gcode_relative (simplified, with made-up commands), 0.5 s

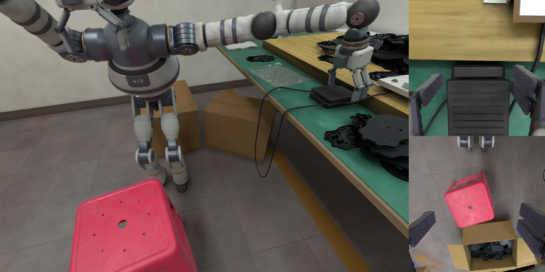R 343 7 1046, 0 0 -100, 0 100 0, 120. L 300 748 865, -5 26 -96, 98 18 0, 104. Camera 864 249 1174, -77 2 -64, 6 100 -4

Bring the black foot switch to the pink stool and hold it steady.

T2 G91 G1 X-0.4 Y0.2 Z-5.2 A0.0 B0.0 C0.0 S86.0
